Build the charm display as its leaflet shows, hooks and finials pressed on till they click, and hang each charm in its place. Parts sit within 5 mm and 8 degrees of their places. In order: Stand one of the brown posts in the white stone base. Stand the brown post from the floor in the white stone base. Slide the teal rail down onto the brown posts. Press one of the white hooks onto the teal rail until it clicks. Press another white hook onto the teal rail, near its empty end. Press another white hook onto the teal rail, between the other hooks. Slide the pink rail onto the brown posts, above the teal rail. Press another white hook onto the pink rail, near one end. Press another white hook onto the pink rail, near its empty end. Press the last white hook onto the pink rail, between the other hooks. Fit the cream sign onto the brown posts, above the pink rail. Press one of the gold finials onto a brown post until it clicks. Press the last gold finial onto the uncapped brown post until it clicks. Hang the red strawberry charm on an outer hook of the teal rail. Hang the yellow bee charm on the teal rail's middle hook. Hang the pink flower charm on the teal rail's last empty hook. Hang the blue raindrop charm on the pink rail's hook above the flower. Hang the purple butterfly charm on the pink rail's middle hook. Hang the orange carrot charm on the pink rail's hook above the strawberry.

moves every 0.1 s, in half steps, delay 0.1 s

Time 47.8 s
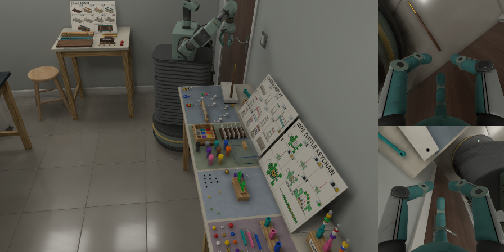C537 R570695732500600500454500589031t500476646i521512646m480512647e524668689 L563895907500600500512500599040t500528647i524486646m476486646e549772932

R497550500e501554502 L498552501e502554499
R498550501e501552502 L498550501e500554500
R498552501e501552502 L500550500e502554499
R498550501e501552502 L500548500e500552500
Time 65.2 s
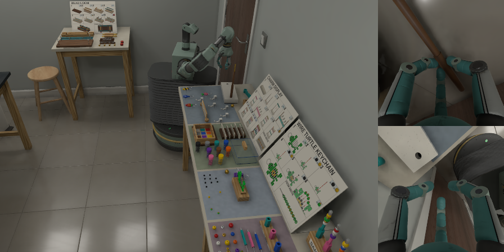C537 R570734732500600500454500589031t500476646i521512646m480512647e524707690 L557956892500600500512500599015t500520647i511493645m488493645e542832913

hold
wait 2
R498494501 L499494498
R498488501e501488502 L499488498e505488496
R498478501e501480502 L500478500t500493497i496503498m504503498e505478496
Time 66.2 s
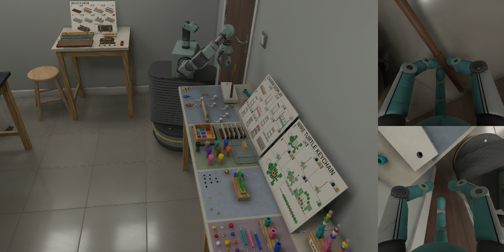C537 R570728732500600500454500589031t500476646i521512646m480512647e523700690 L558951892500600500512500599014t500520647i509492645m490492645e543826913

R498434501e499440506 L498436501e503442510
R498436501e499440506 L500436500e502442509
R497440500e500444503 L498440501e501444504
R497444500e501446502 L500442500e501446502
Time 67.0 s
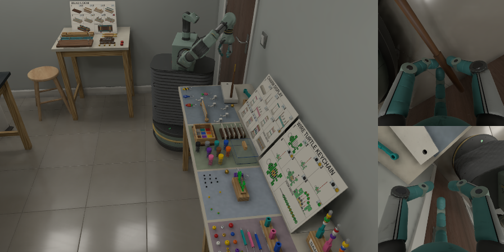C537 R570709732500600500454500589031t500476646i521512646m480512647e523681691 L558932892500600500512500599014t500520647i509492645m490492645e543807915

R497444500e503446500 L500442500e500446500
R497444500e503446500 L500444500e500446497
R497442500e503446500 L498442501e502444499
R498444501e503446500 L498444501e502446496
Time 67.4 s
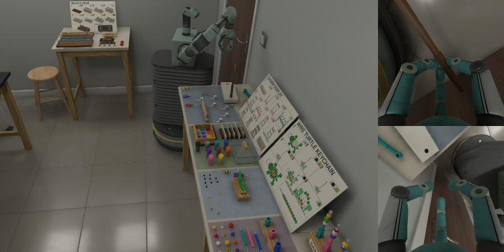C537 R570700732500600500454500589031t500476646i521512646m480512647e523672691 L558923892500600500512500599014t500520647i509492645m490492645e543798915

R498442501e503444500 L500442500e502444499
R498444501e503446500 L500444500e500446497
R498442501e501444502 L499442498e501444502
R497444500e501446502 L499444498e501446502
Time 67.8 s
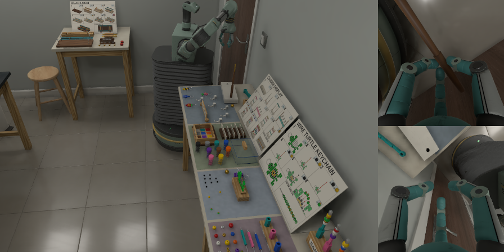C537 R570692732500600500454500589031t500476646i521512646m480512647e523665691 L558915892500600500512500599014t500520647i509492645m490492645e543791915

R497444500e501448502 L500444500e501448502
R497446500e503450500 L500446500e502450499
R498448501e504450499 L498448501e500450497
R498450501e504450499 L498448501e501450494
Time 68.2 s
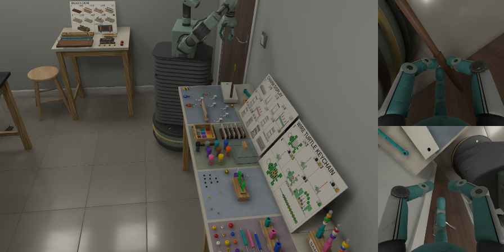C537 R570683732500600500454500589031t500476646i521512646m480512647e523656691 L558906892500600500512500599014t500520647i509492645m490492645e543782915

R498448501e503448500 L498446501e501448494
R497444500e503446500 L499444498e500446497
R497444500e503446500 L499444498e502446499
R497444500e503448500 L500444500e502448499
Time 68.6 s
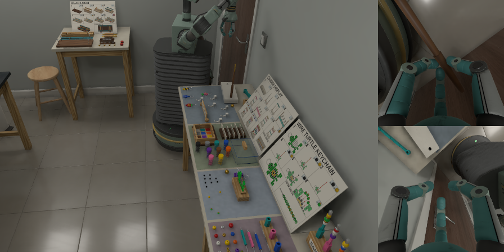C537 R570673732500600500454500589031t500476646i521512646m480512647e523645691 L558896892500600500512500599014t500520647i509492645m490492645e543771915

R497444502e501446502 L500444500e503446500
R497444502e503446500 L500444500e502448499
R497444502e503446500 L500446500e500448497
R498444501e503446500 L498444501e502446499
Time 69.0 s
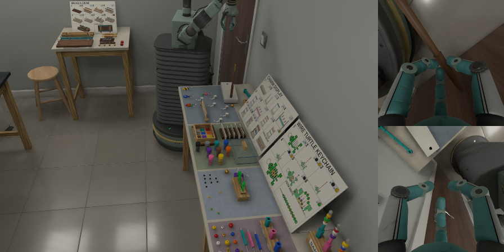C537 R570664732500600500454500589031t500476646i521512646m480512647e523636691 L558887892500600500512500599014t500520647i509492645m490492645e543762915

R497446500e503448500 L497444500e502446499
R497446500e503448500 L498444501e502446499
R497446500e503448500 L500446500e500448497
R498448501e504450499 L500450500e501450494
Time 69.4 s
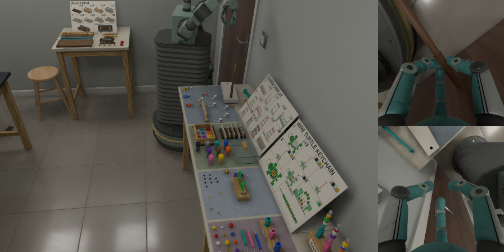C537 R570655732500600500454500589031t500476646i521512646m480512647e523627690 L558878892500600500512500599014t500520647i509492645m490492645e543753915

R498456501e505456496 L499456498e500454487
R498464501e506464495 L497464500t500493497i499505498m502504498e500462487
R497474500e505474496 L498474501e500474490
R497484500 L498484501i498504498m502503498e502486496
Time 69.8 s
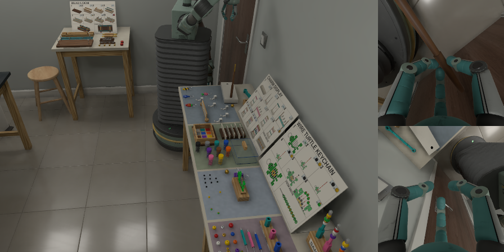C537 R570649732500600500454500589031t500476646i521512646m480512647e523622690 L558871892500600500512500599014t500520647i509492644m490492645e543747914

hold
hold
hold
hold
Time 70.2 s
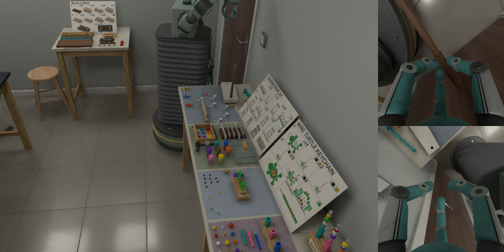C537 R570647732500600500454500589031t500476646i521512646m480512647e524620690 L558870892500600500512500599013t500520647i509492644m491492644e543745913

B499500500
B494496502
B485491505
B473484510
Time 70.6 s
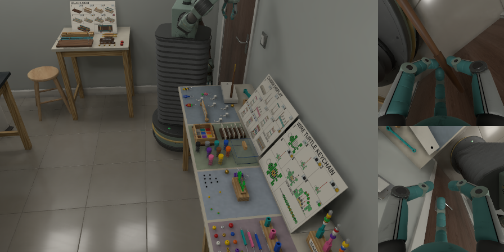C537 R569647732499600500453500588031t500476646i521512646m480512647e521620689 L555870891500600500511500599013t500520647i509492644m491492644e540745912

B463478513
B454471516
B448467518
B443465520
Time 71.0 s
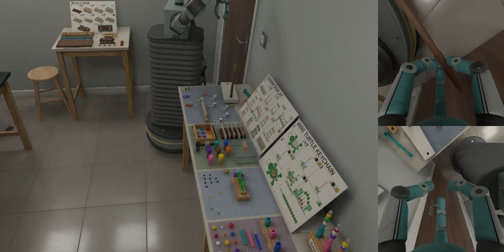C537 R555647727500600500450500587031t500476646i521512646m480512647e512620683 L536870886500600500508500600013t500520647i509492644m491492644e524745908

B441464521
B440463521
B442464520
B446467518
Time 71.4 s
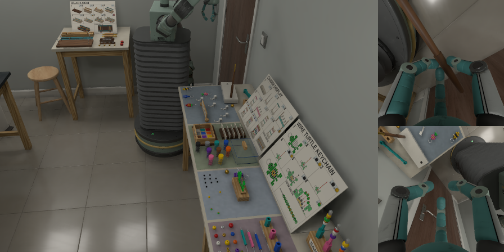C537 R535647718500600500445500584031t500476646i521512646m480512647e495620673 L507870877500600500502500600013t500520647i509492644m491492644e494745898

B453471516
B461476514
B470481511
B480488507
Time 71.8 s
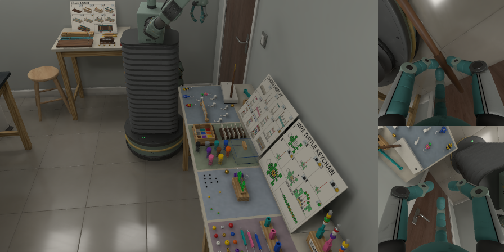C537 R518647710500600500441500581031t500476646i521512646m480512647e480620662 L483869867500600500497500600013t500520647i509492644m491492644e466745886

B491494503
B495493503
B492483508
B484470514
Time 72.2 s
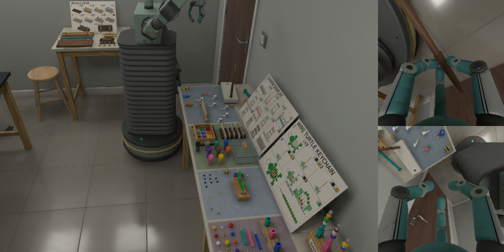C537 R518647709499600499440500580031t500476646i521512646m480512647e478620659 L479870864500600499496501600013t500520647i509492644m491492644e461745882

B478458519
B473449522
B471443525
B469441526
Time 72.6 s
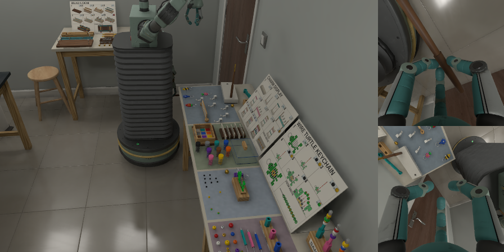C537 R511647695500600500436500577031t500476646i521512646m480512647e475620647 L467870850500600500491500600013t500520647i509492644m491492644e450745870

B470442526
B472446525
B476453522
B481462517
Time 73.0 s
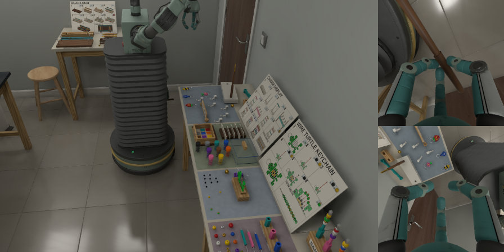C537 R507647678500600500431500572031t500476646i521512646m480512647e475620627 L451870829500600500484500599013t500520647i509492644m491492644e433745848

B487474511
B493487506
B497492503
B499488504
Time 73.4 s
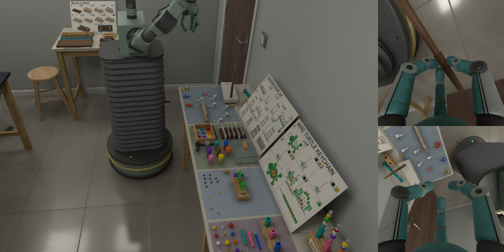C537 R506647671500600500429500570031t500476646i521512646m480512647e475620618 L445870820500600500481500598013t500520647i509492644m491492644e425745835

B499477508
B498465513
B496454516
B496446519
